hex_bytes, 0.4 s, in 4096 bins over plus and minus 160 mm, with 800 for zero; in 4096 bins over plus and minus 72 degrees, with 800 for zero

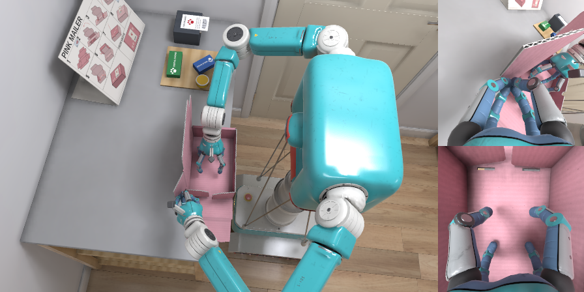R 29 1237 493, -1 92 -39, -69 28 67, 81, tips 0 -48 123, 47 0 123, 0 47 123, -46 0 123. L -59 1140 339, -28 56 78, 4 -80 60, 4, tips 0 9 123, 5 0 123, 0 -9 123, -7 0 121. Base. Camera 2115, 4 91 41, 100 -5 0

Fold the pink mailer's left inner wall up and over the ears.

80080080080080080051080080080080080080080080D8067E28008008237F8815800800800FFF800800800800800800800800800800800800800800800
